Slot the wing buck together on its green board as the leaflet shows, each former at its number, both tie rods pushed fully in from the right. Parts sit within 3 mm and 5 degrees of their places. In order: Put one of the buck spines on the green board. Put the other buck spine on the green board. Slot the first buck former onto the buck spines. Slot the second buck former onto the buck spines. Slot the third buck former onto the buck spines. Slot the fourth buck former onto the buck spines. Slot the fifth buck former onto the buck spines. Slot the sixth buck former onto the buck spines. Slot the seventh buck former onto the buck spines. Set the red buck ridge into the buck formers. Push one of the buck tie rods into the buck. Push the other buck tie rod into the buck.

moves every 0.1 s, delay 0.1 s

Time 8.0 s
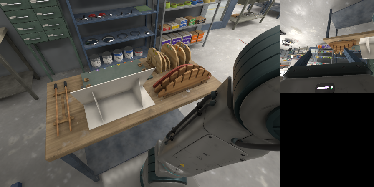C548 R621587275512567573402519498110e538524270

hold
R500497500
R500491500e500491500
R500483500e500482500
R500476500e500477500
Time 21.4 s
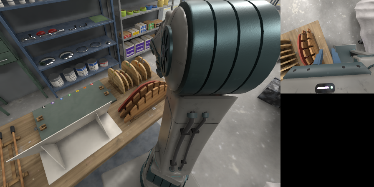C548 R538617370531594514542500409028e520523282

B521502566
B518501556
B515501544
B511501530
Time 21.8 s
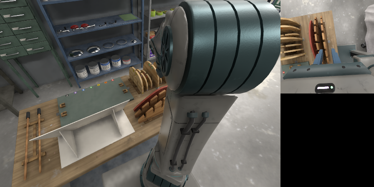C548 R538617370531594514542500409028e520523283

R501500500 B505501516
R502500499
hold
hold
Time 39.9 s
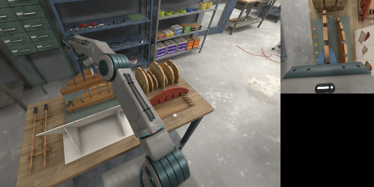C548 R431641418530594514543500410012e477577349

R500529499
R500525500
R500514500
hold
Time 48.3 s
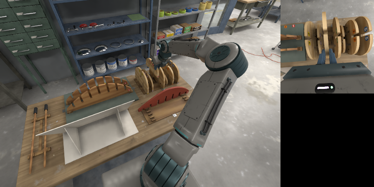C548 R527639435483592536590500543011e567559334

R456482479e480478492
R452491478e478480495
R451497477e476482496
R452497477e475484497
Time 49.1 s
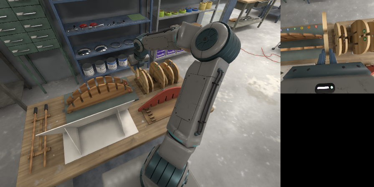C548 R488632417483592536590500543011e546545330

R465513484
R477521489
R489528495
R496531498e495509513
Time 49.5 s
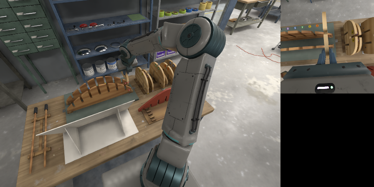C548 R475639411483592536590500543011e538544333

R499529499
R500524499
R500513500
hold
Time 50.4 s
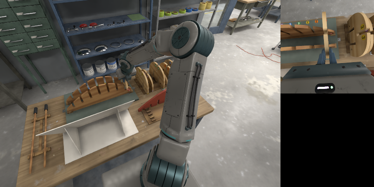C548 R475651411483592536590500543011e536548337

R499521501
R499523500
R500520499
R501516500
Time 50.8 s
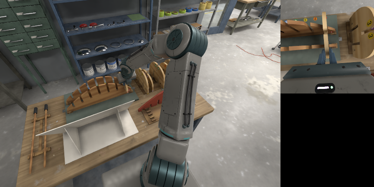C548 R474660411483592536590500543011e533551341

R501515500
R500517500e497508508
R500519500e496509509
R500519500e494508508
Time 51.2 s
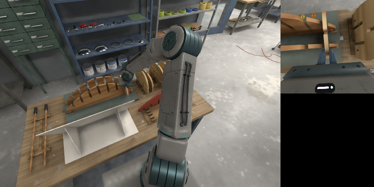C548 R475667411483592536590500543011e532554344

R500514500e493505506
R500510500e495503504
Re497501502
hold
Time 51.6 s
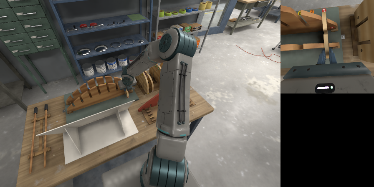C548 R474672411483592536590500543011e529555346

hold
R500501500500500500517
hold
hold
hold
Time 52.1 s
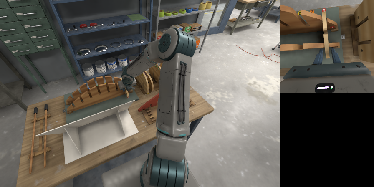C548 R474672411483592536590500543028e529556346

R501494500
R501483500
R503469502
R506456504
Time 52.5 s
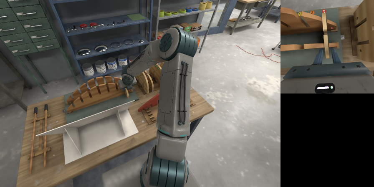C548 R475668411483592536590500543028e532553343

R517457512501500500500
R531469521501500501500
R542482529501500501500e537509497
R547488533502500501500e538515500
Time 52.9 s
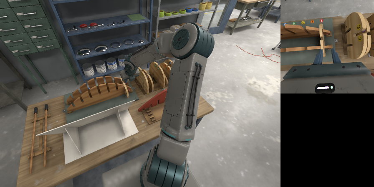C548 R484652417482591537590500543028e544551339

R548490532502500501500
R547490531502500501500
R547490532502500501500
R547490533502500501500
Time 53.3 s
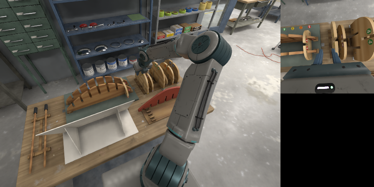C548 R504648431481590540590500543028e558558339

R547491533502500501500e527524505
R546493533502500501500e524526507
R546497534502500501500e519528509
R545500535502500501500e514530512
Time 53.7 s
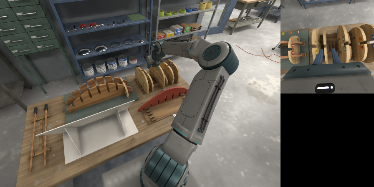C548 R523644445480588542590500543028e567569342

R545502536502500500500e510533514
R544504537502500500500e505536517
R542509537503500501500
R539514535
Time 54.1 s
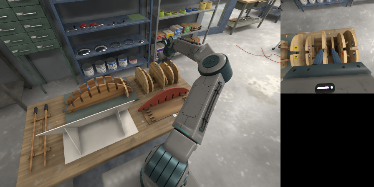C548 R542646460479587544590500543028e570584349

R531519527502501500500
R517524515
R506520506
R501510502
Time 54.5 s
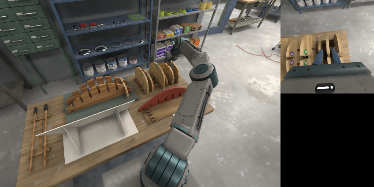C548 R553654469478586546590500543028e568595355

hold
R499499500
hold
R500504500
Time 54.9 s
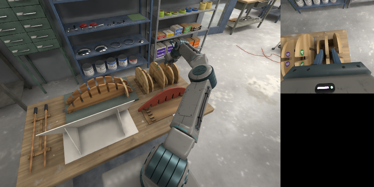C548 R553656470479586546591500543028e568596355

R499512500
R498518500
R499518500
R500516500
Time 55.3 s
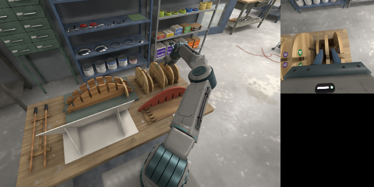C548 R553661470479586546591500542028e568598355

R500515499
R499511499
R500505500
hold
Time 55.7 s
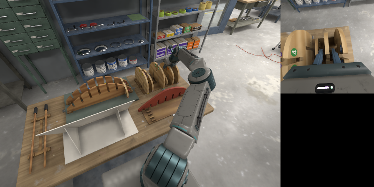C548 R552666469479586546591500543028e568600355

hold
hold
R500500500500500500472
hold
hold
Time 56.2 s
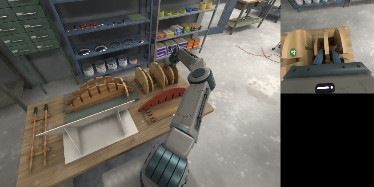C548 R553666470479586546591500543011e568600356

hold
R500495500
R500486500
R500473500e500490497
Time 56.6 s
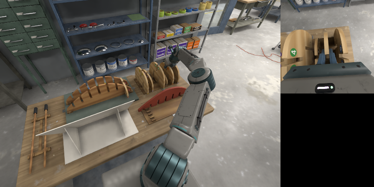C548 R553664469479586546591500543012e568599355

R499462499
R500454499
R499448500
R495445498
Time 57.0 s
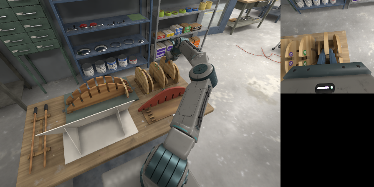C548 R553646469479586546591500542012e566591354

R489446495
R480452489
R467463484e500470486
R458475480
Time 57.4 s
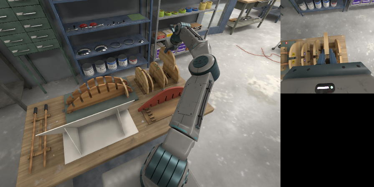C548 R544627466479586546591499542012e564579350

R453485478
R450491477
R450494476
R450496476e489477489
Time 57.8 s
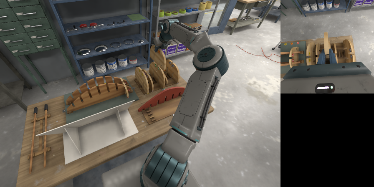C548 R524622456479586546591499542012e561567344

R450498476e487480491
R449499476e484481493
R449501476
R450502476
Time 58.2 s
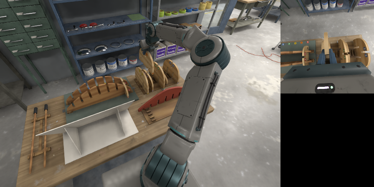C548 R503622446479586546591500542012e555558341

R450504477
R451506477
R450508476e476489499
R451509476e476491500
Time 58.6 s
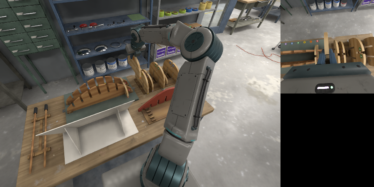C548 R482625436479586546591500543012e544552340

R451510477e473492500
R451511477e470493500
R451511477e470495501
R459510480
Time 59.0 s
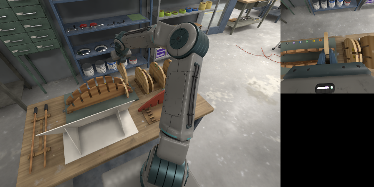C548 R461629427478586546590500543012e532549340

R470509485
R482506491
R493503496
hold
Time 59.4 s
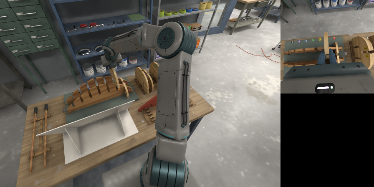C548 R452632422478586546590500543012e526549340

hold
hold
R500507501
R501515502
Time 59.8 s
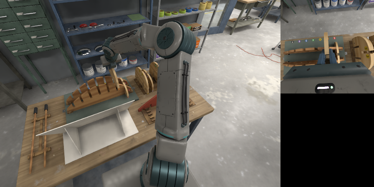C548 R452633423478586546590500543012e526549341

R501524501
R500528500
R500528500
R500524500e497509508
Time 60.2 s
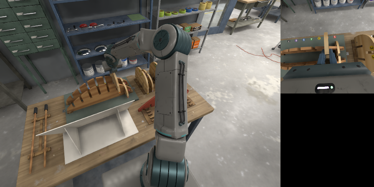C548 R453644423478586546590500543012e523552344

R500519499
R501517499
R500519499
R500525500
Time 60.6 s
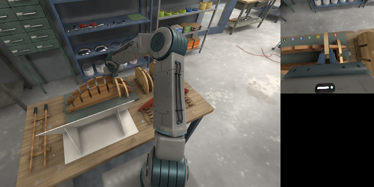C548 R453652423478586546590500543012e522555346

R500527501
R500524500
R500517500
R500511500
